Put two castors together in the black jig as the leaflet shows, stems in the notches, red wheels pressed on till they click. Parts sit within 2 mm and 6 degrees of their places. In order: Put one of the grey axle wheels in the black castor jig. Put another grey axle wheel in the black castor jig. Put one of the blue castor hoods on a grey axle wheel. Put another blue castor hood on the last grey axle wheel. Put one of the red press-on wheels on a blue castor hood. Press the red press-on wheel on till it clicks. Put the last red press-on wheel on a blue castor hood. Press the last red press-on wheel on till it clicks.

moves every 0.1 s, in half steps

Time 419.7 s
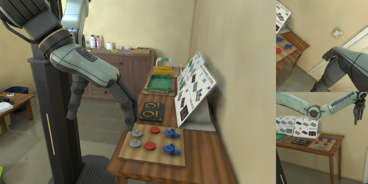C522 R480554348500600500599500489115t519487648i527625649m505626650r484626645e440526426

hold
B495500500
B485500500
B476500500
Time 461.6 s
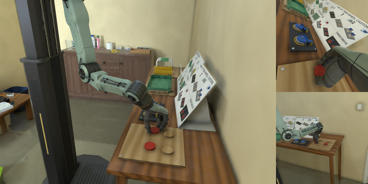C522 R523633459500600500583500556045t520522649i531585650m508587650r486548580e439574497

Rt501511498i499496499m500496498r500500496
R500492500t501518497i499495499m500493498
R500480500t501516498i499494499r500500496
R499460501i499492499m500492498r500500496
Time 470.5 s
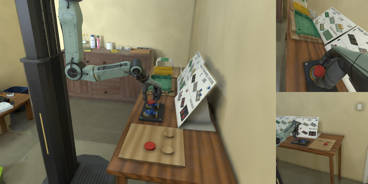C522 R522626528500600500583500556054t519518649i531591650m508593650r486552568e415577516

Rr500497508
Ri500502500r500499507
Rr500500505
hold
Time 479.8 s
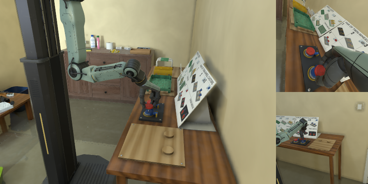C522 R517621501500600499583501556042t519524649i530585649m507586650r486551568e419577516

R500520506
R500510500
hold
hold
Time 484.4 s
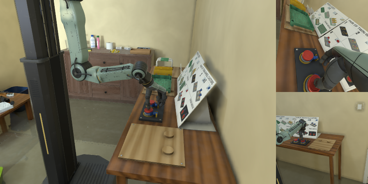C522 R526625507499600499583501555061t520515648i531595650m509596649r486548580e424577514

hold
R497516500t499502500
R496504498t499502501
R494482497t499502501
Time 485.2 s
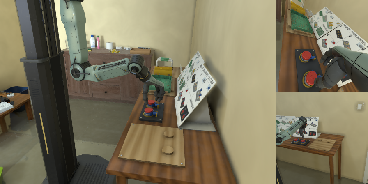C522 R522615502501600500583500556059t519518649i531595650m509596649r486548580e423578515

R455468443t500499500
R462478451
R469484461
R480490475
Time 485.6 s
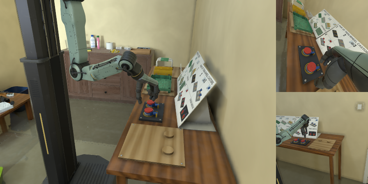C522 R513608490501600500583499556060t519516649i531595650m509596649r486548580e422578515

R489494485
R496498493
hold
R499500499
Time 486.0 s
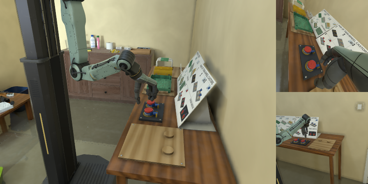C522 R511607488501600500583499556060t519516649i531595650m509596649r486548580e422577514

hold
hold
hold
hold
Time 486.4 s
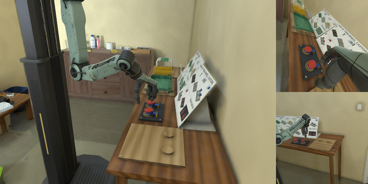C522 R511607488500600500583500556060t519516649i531595650m509596649r486548580e422577514

hold
hold
hold
hold
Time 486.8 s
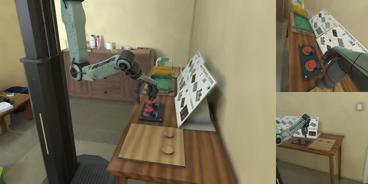C522 R511607488500600500583500556060t519516649i531595650m509596649r486548580e422577514

done
